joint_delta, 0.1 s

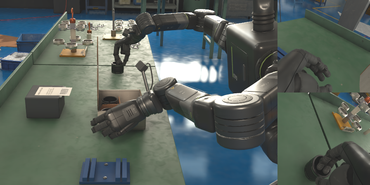R joints 118 88 -107 114 -128 78 -106, 463 -507 54, 4 -4 -100, 71 -70 6, 12, tips 14 33 124, 24 60 125, 6 61 125, -10 40 66, -21 39 60. L joints 100 50 -103 126 21 -74 157, 561 141 66, 57 -54 -62, -69 -73 0, 13, tips 15 -33 124, 24 -61 125, 6 -61 126, -9 -41 66, -21 -39 59. Torso joints 182. Base. Camera 552 1104 548, -10 -92 -37, -100 9 3

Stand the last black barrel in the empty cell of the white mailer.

R488500494499490487510499t500501500i500500500m500500500l500500500 Lt500500500m500500500r500500499l500500500 B500500500
